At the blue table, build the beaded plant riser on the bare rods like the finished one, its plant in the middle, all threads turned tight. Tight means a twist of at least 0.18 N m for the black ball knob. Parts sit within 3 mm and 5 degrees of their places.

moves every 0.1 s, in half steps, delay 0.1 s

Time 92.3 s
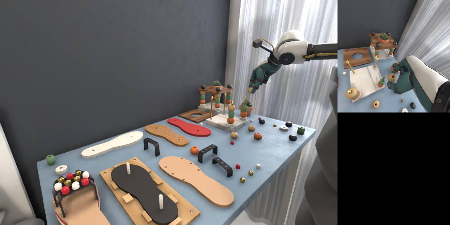C520 R591545441469595503511500599013t515526624i515565625m507545563r490542556l478542551e656500353

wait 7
R487500502
R475502503
R468502504
R471502501
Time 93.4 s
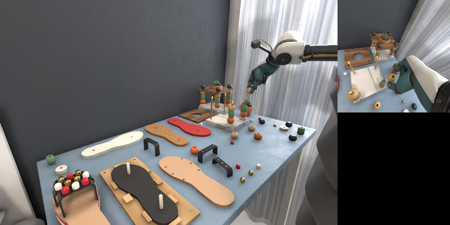C520 R589546442469595503511500599013t515526624i515565625m507545563r490542556l478542551e653503352

R481504501
R492504499
R499506498
R500506497
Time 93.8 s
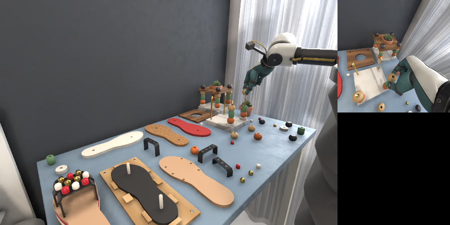C520 R585547442470595503511500599013t515526624i515565625m507545563r490542556l478542551e647508351

R499506498
R499506498
hold
hold
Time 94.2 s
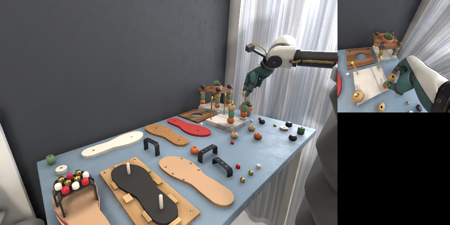C520 R585549442469595503511500599013t515526624i515565625m507545563r490542556l478542551e646509351

hold
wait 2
R499510498
R499524498
R498536497
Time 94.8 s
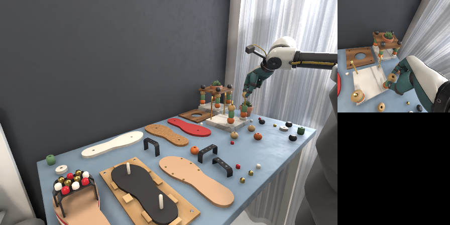C520 R585551442470595503511500599013t515526624i515565625m507545563r490542556l478542551e646510350

R498538497
R499530498
R499520498
R499510498
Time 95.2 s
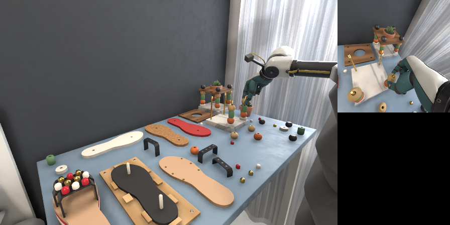C520 R585558442470595503511500599013t515526624i515565625m507545563r490542556l478542551e642514348

hold
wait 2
Rt500505499i501495499
R497492500t500499500i500499500
R499476498t500498500i500502500
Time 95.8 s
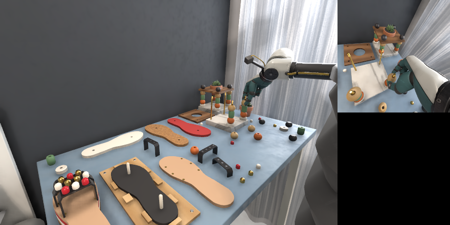C520 R585559442469595503511500599014t515526624i515565625m507545563r490542556l478542551e641514347

R499458498t500496500i500504500
R500446497t500490500i500512500m500499503r500499502l500499501
R504442495t500484500i500519500m500500506r500497503l501497503
R515460489500502500500t500487500i500515500m500498507r500499506l500498505
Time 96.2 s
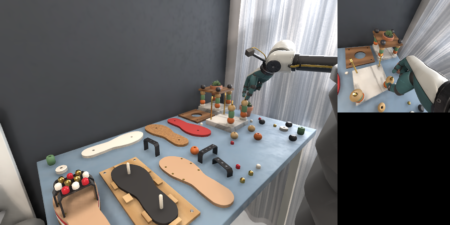C520 R585551442470595504511500599025t515519624i515573625m507544565r490542557l478541552e645511349

R529488482500504500500m500500506r500499504l500499503
R547518473500506500500m500500505r500500503l500500502
R563538464500508500500r500500502l501500502
R575548457500510500500m499500502r500500502
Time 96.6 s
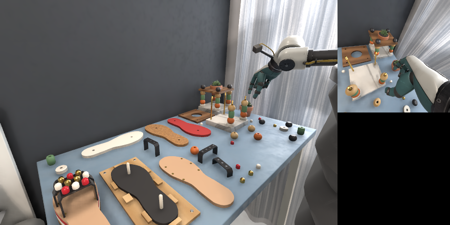C520 R593551438470595505514500599041t515508624i515585625m507543572r490540562l478539556e655503350

R583552451500512500500r500500502
R585556450500512500500m500500501r500500502l500500502
R582556453498512501500r500500502
R571550458498510501500r500500502l500500502
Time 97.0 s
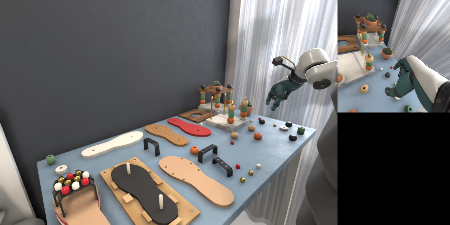C520 R610562429470595507522500597041t515508624i515585625m506543574r490540565l479539558e669490346

R558544468500508500500
R536538478500506500500
R519534489
R504520495
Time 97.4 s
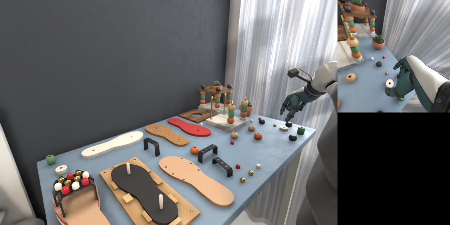C520 R621571424470595508527500596041t515508624i515585625m506543574r490540566l478539559e674487341

R499506498
hold
hold
hold
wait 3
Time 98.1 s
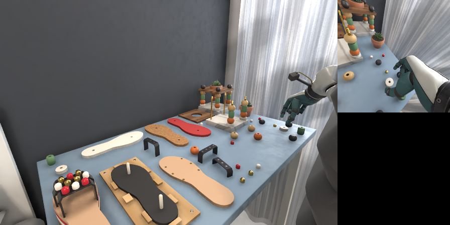C520 R621574423470595508527500596041t515508624i515585625m506543574r490540566l478539559e673491338

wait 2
R499510498t500505500i500495500
R499526496
R498534494t500505500i500495500
R498532497t500504500i500495500
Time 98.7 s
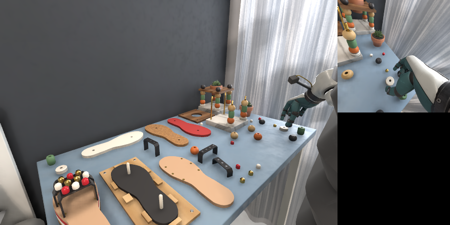C520 R622577423470595508528500596035t515512624i515581625m506543574r490540566l478539559e671495336

R499528498t500504500i500495500
R499524498500502497500i500495500
R497514500t500504500i500495500
Rt500504500i500495500
